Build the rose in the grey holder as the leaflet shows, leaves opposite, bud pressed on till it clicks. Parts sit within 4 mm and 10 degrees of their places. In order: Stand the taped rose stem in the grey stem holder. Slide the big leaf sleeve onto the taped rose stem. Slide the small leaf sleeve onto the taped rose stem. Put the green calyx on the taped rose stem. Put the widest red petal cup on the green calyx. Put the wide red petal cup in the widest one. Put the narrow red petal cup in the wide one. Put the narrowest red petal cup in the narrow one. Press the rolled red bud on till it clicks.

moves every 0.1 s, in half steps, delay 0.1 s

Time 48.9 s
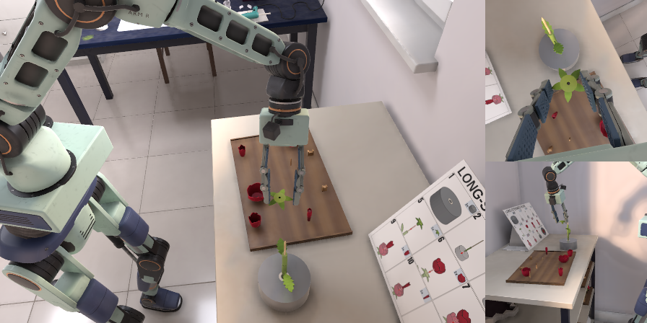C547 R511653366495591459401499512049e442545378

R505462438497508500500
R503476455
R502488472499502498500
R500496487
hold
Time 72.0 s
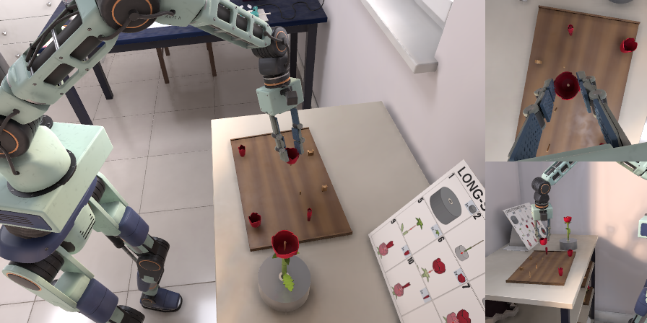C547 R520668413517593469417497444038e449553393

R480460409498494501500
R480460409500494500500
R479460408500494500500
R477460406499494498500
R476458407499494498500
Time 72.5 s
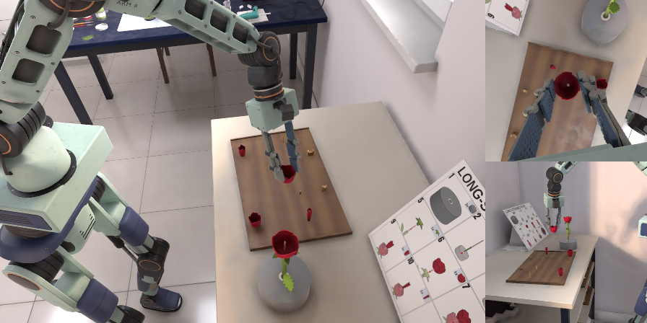C547 R514657387519593470420497440038e437540378

R476458410500494497500
R476460407500494497500
R477462412499494498500
R479466420499494498500
R484472432499494498500
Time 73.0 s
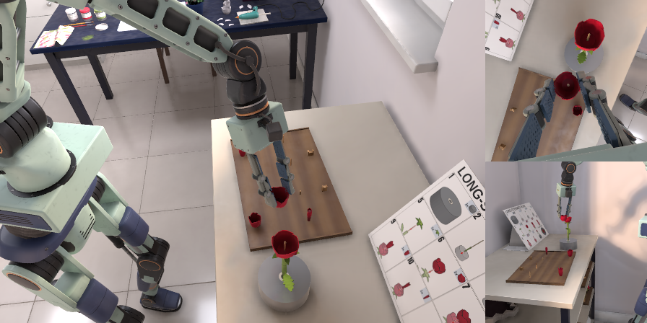C547 R508646362524593471424499435038e421529369

R492482451
R497492471499498498500
R501498489
hold
hold
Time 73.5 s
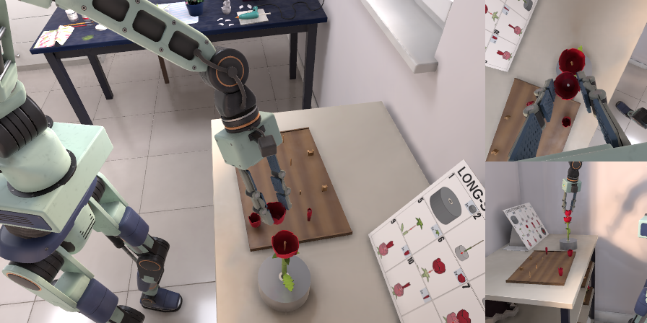C547 R505641350526592471427500432038e415527366

R505500488
R510500475
R516502463
R519504455
R516510463
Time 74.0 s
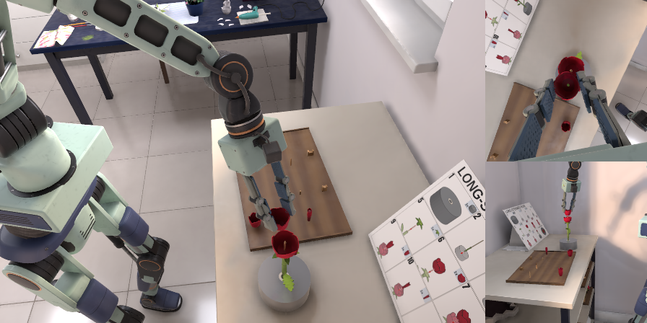C547 R507641345526592471427500432038e416528363

R510512478
R503508492
hold
hold
R500500500
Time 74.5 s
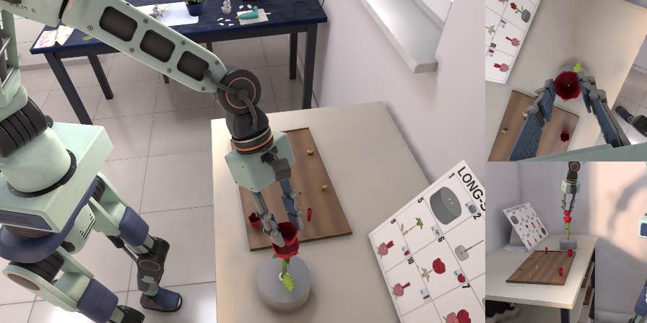C547 R510643340526592471427500432038e419530360

R500502500
R500504500
R500506500
R500508500
R500510500
R500510500
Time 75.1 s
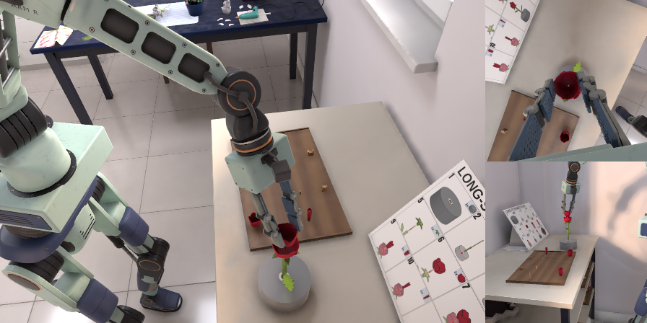C547 R510645340526592471427500432038e419530360

R500510500
R498510501
R497512500
R499510498
R500510500
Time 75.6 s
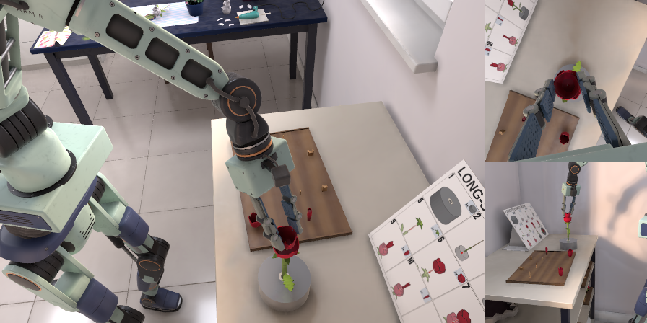C547 R509648340526592471427500432038e420531360

R500508500
R500508500
R500508500
R500508500
hold
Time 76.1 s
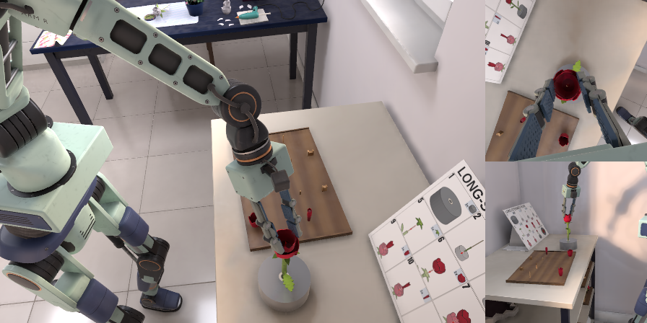C547 R509650340526592471427500432038e422532360

hold
hold
R500500500502500499512
hold
hold
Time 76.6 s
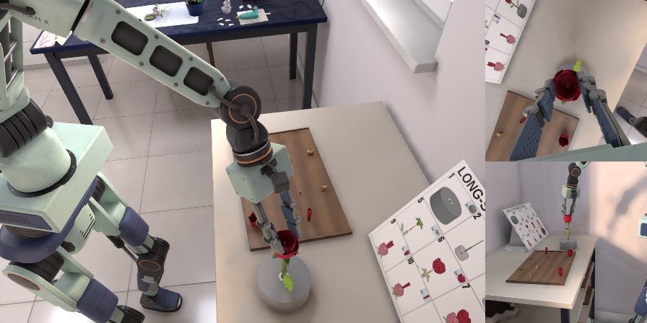C547 R509651340527592472427500432038e422532360

hold
hold
hold
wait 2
R498490501
R494482505
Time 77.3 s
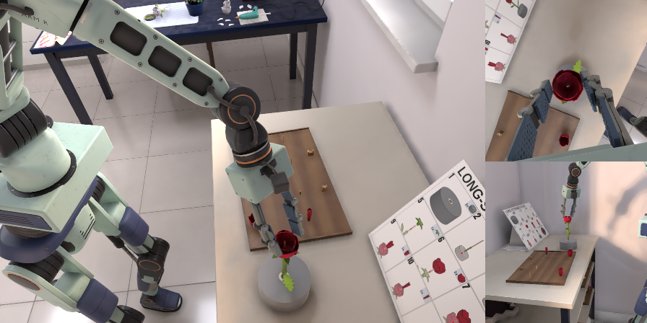C547 R509650340527592472427500432050e422532360

R486488520
R477504538500500503500e491492511
R470530554500502503500
R465552564501502502500
R466562571
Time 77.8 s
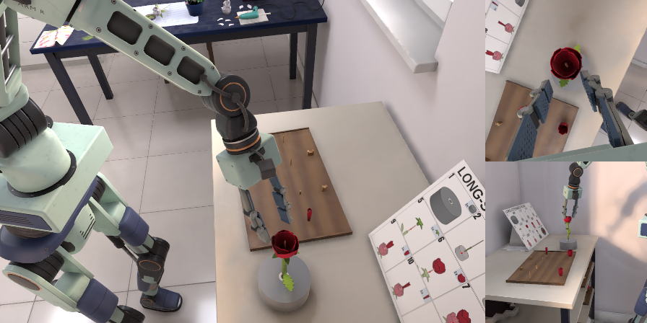C547 R504653349526592472426500433050e420530363

R468562573501502502500
R469560574
R469558577501502502500
R471556580
R474554577501502502500
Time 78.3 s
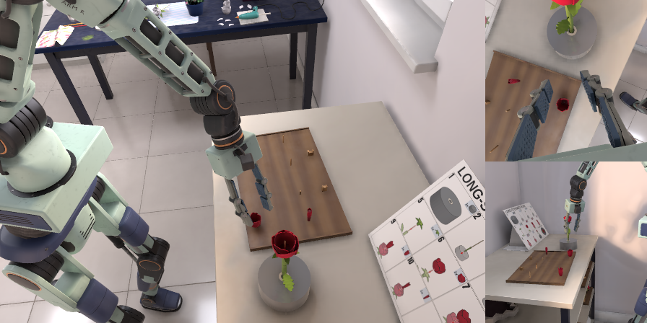C547 R495670371525593472425500434050e428533373

R482550568503502503500
R487544556
R495536534
R500526513
R501512502
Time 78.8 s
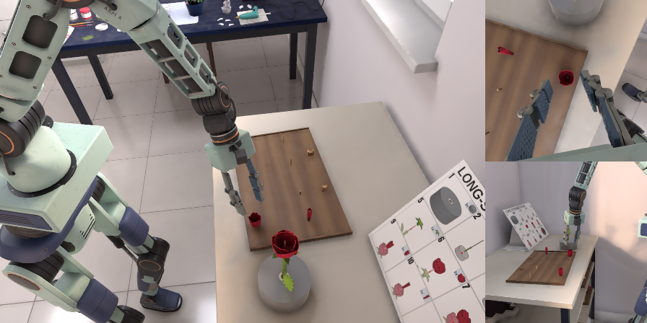C547 R491682385523593473425500434050e437539383

R500504500
hold
hold
R502506499
R503514497500502500500
R506526495
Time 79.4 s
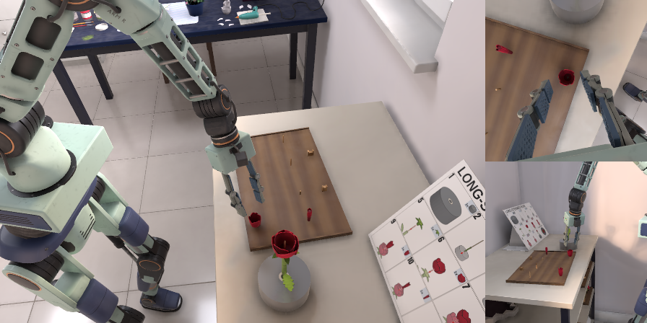C547 R492683385523594473425500434050e438541384

R508536493500502500500
R506538492
R506536492
R505526496
R503518497
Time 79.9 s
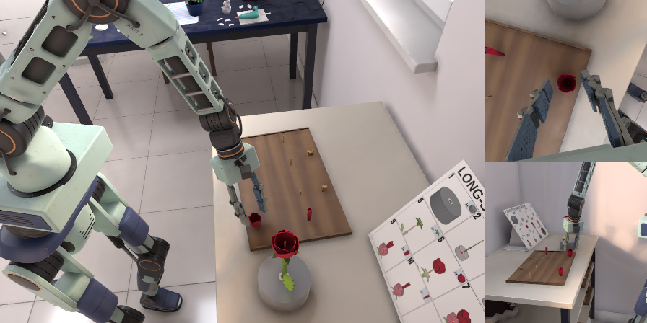C547 R493692383522594473424500435050e444547386

hold
hold
hold
R500500500502500499473
hold
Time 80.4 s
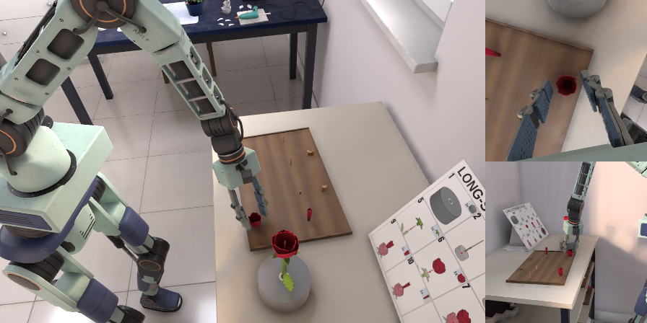C547 R494695383523594473424500435050e446549386

hold
hold
hold
hold
hold
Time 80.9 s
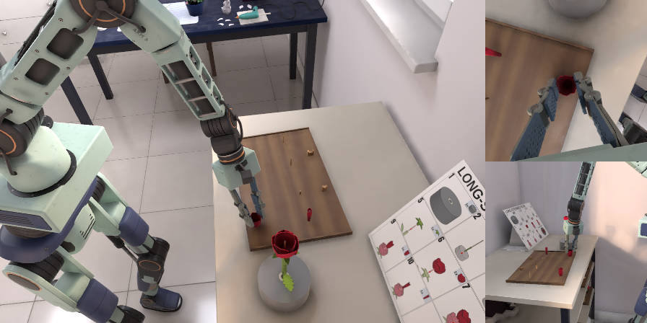C547 R494695383523594474424501435028e446549386

R500500500498500501494
hold
hold
R500500500
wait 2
R500490500
R500476497
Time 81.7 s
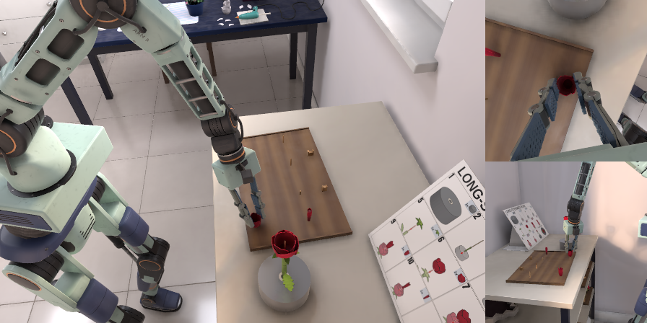C547 R494695383523594473424500435027e446549386

R504458489502502499500
R508442475501504502500
R513430457501504502500
R517426446501504502500
R519422442500504500500
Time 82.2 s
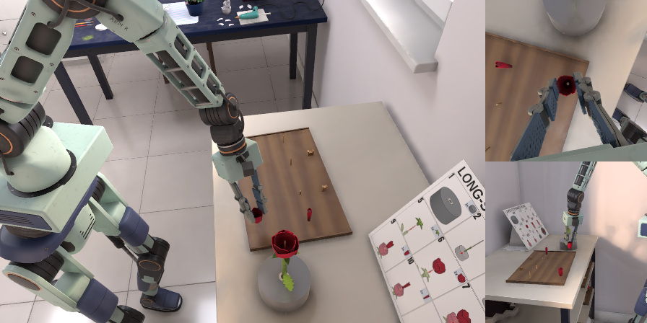C547 R496682377522594473422500437027e438541379

R519420442500504500500
R517420443500506500500
R514418443498506501500
R516416444498504501500
R515418447500504500500
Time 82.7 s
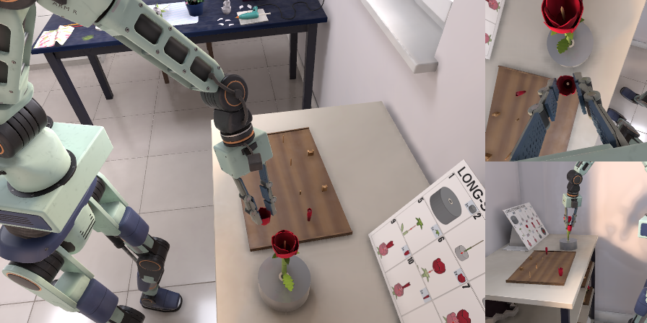C547 R500659361521594472419500441027e425532369

R514428451500504500500
R513442460500504500500
R512464471
R509482479497502500500
R507496489
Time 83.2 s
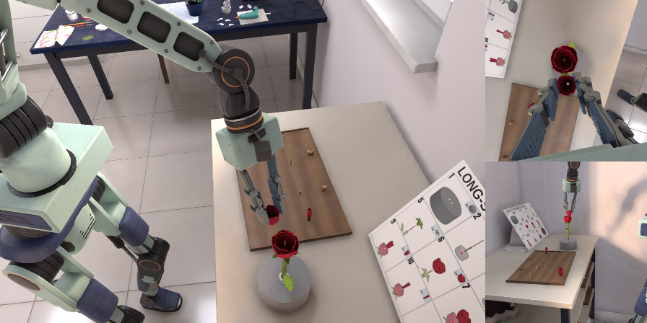C547 R504641349520594472418500443027e416528365

hold
R500500500
hold
hold
hold
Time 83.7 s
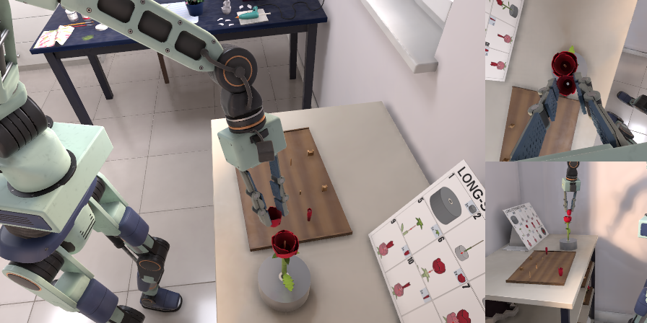C547 R504641348520593471417500444027e417528365

R505502493
R511502482
R521502469
R524504464
R518508472
R510512484
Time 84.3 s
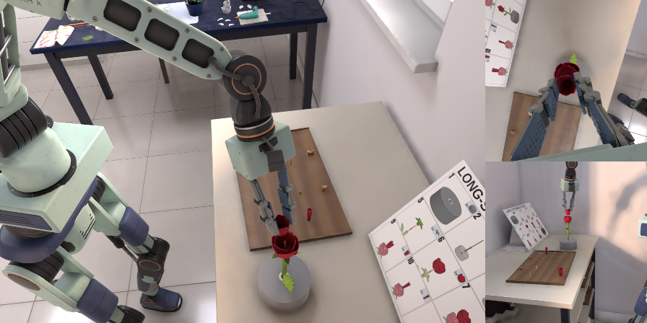C547 R508641342519594471417500444027e420530362

R503510495
hold
hold
R500498500
hold
hold
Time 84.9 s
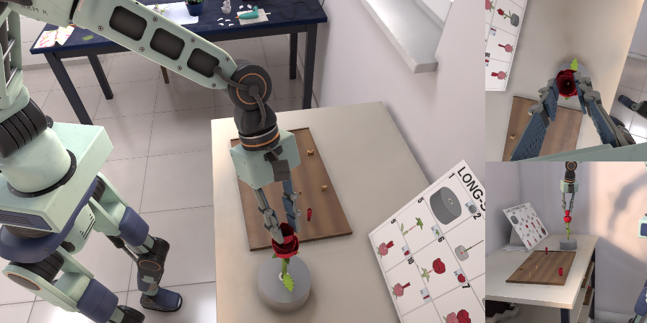C547 R509643340520593471417500444027e421531361

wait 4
R500504500
R501508502
R501510502
R500512500
R500512500
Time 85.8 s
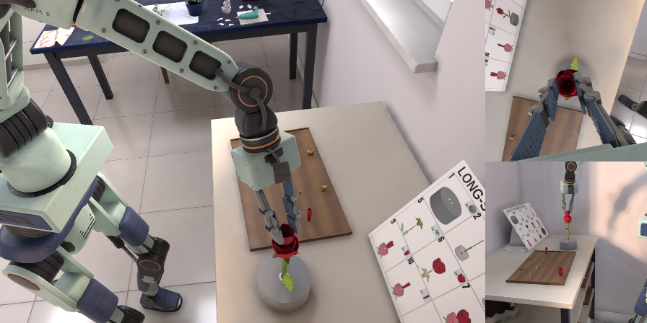C547 R510645340520593471417500444027e422532360

R500510500
R500510500
R499510498
R499510498
R500510500
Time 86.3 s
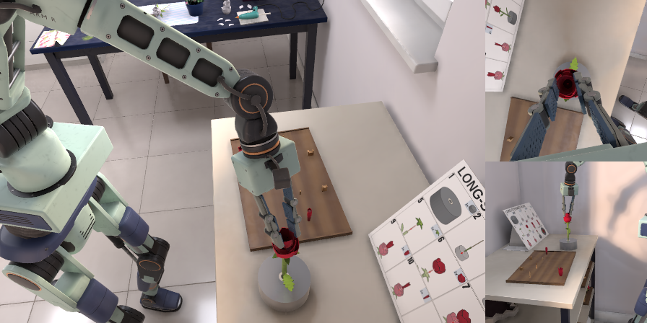C547 R509648340520594471417500444027e423533360

R500510500
R500506500
hold
hold
R500500500500500500513
hold
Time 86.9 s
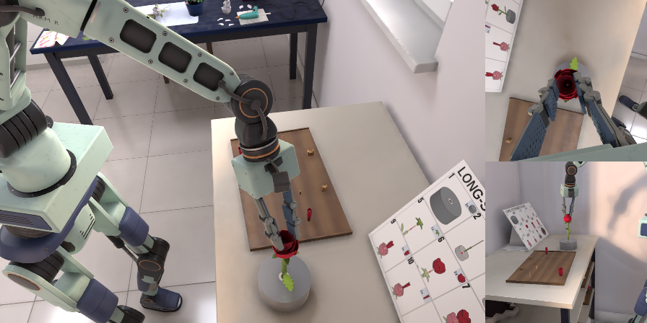C547 R509649340520593471417500444027e424533360

hold
hold
hold
hold
R498490501
R497480508
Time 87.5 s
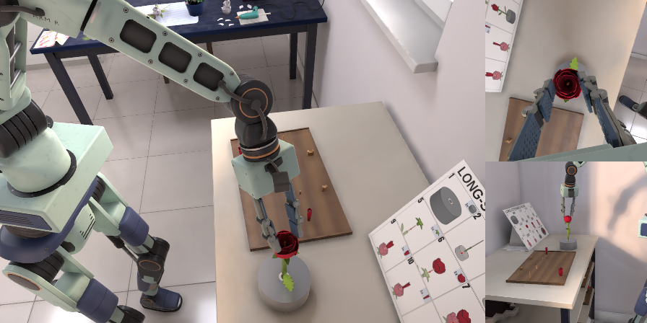C547 R509649340520593471417500444041e424533360

R492478528
R489486549
R486504573
R482524589
R480534594e515502529
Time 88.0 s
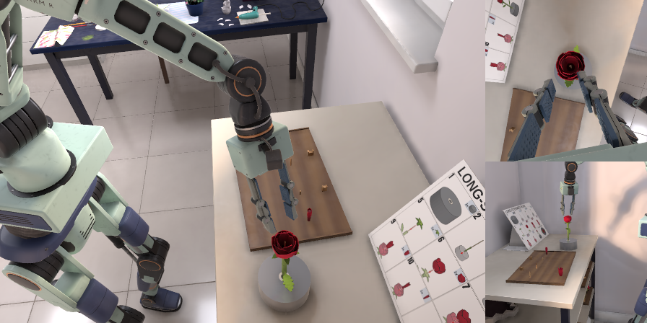C547 R507646351520593471417500444041e421530365

R480538596
R479538595
R479536595
R477536596
R477534596500500500500
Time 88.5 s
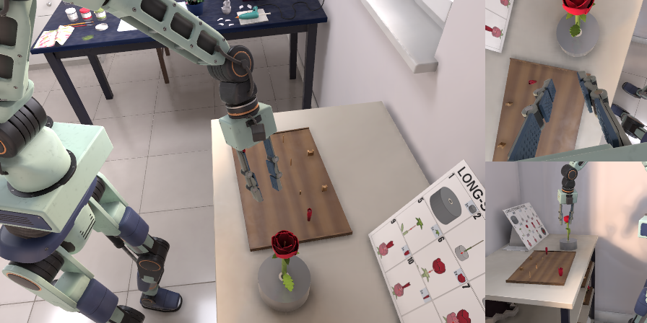C547 R502656377520593471417500444041e426532375

R479532595
R479532595
R479532595
R477530596500500500500
R477528599
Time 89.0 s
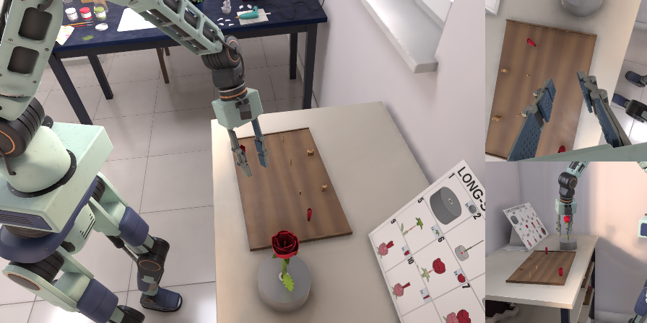C547 R495665404520593470417500444041e433536388

R476526597
R477526596
R476526597
R476526597499500498500
R474528596
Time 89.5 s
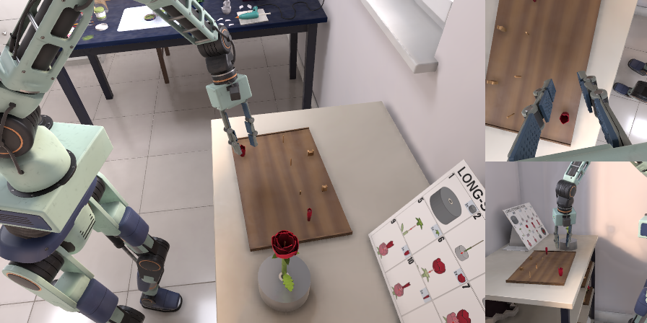C547 R489673431520593470417500444041e438544403

R478528585e513538549
R482528565
R491526539
R496522520
R500512506
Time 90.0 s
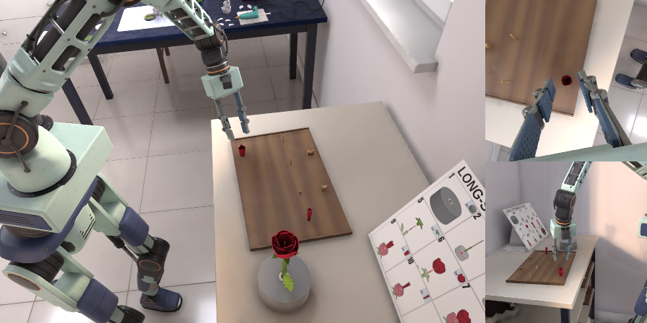C547 R484680451521593469417500444041e442554417

hold
hold
R500506497
R502514496499498498500
R505528493
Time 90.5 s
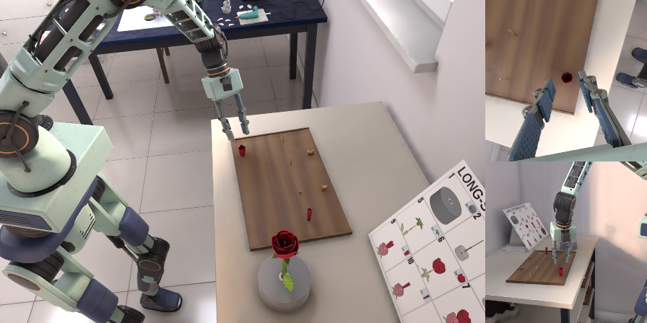C547 R484682452521593469417500444041e442555418

R506538492
R506538492
R506534492
R505526493
R502516496
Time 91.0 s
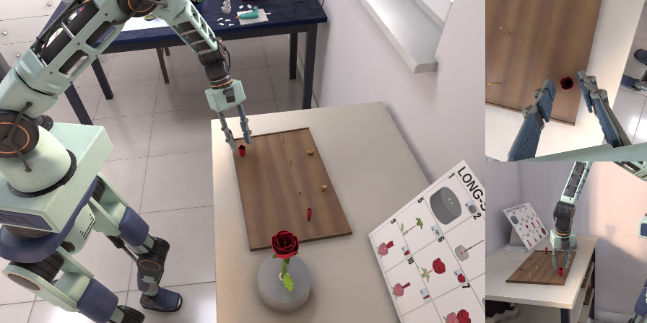C547 R485692450521593469418500443041e445561420

R499508498
R500504500
hold
hold
R500500500500500500473
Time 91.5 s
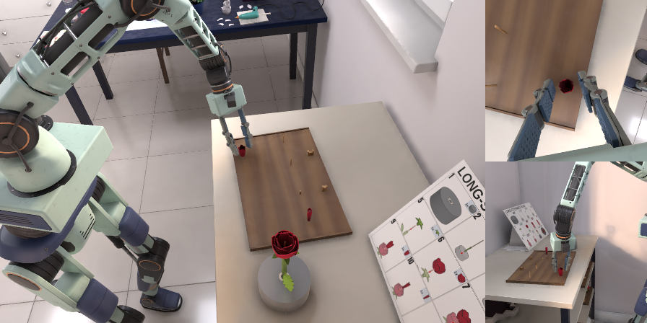C547 R486694449522593469418500443041e446562420

hold
hold
hold
hold
hold
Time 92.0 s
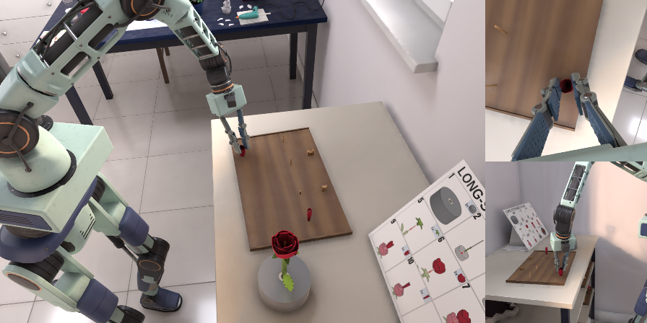C547 R486694449522593469418500443020e446562420

hold
hold
R500490500
R500478497500502500500
R504466483500508500500
R510458465500514500500
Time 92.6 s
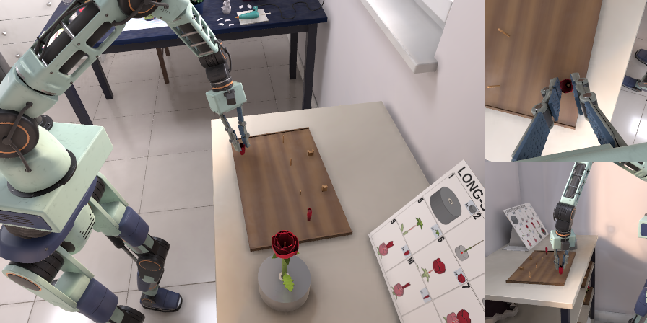C547 R486691448521593469417500444019e445560420

R519454442500518503500
R523454425500520503500
R525458415500520503500
R524460414497520503500
R524460414497520503500
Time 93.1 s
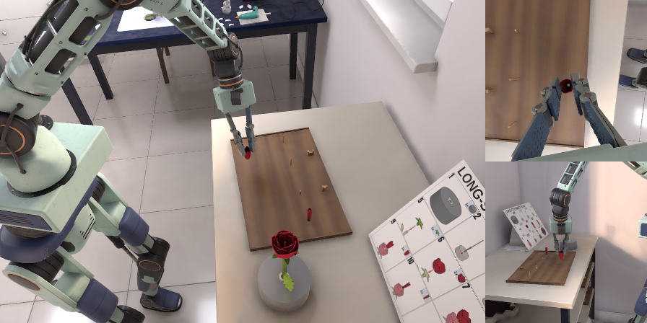C547 R491679430514593466408499460019e443551407

R524460411498518501500
R524460411498518501500
R525458410498518501500
R525458413498518501500
R524458411497518500500
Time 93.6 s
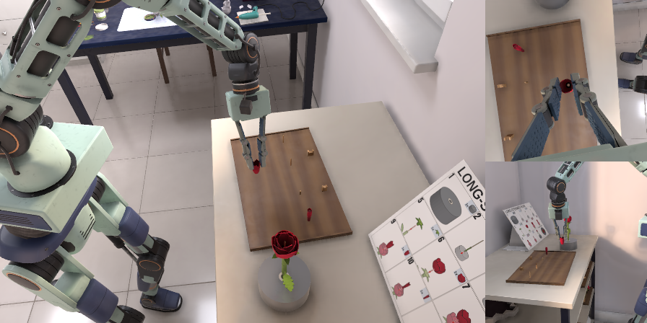C547 R498667405507593463403498477019e441544394

R524460414499516498500
R524458414499516498500
R522456412499518498500
R524456414500518500500e490492458
R524456414500516500500e493494458
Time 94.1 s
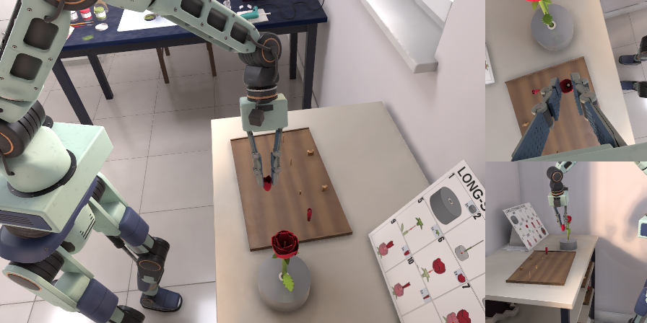C547 R504655381501593462400498493019e437540382

R522456412499516498500e491494465
R519456415499516498500
R518456416499516498500
R514462427499516498500
R510472441499512498500
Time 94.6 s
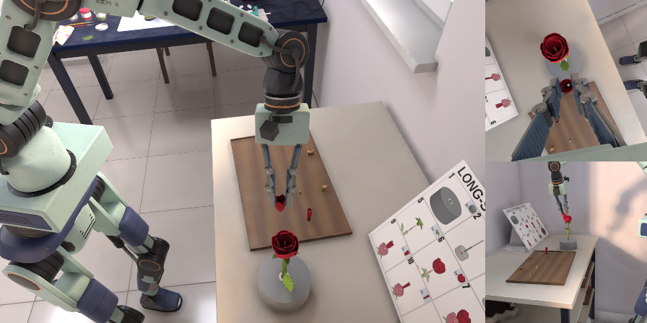C547 R509643357496593463400499509019e435538372

R507482459499508498500
R505492475499506498500
R501498489
hold
hold
